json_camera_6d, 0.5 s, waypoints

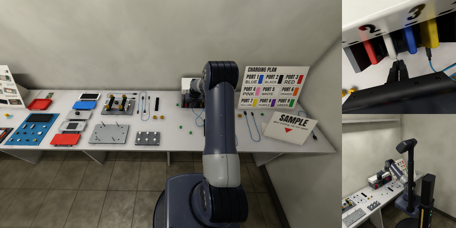R 148 -55 944, 0 49 87, 100 1 0, 6. Base. Head 0 52. Camera 1541, 0 -61 -79
{"arm": {"position": [0.148, -0.055, 0.944], "rotation": [0.008, -0.870, 0.493, 1.000, 0.008, -0.002], "gripper": 0.006}, "base": [0.000, 0.000, 0.000], "head": [0.000, 0.909]}

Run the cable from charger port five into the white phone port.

{"arm": {"position": [0.149, -0.065, 0.953], "rotation": [0.009, -0.870, 0.493, 1.000, 0.009, -0.002], "gripper": 0.000}, "base": [0.000, 0.000, 0.000], "head": [-0.003, 0.906]}
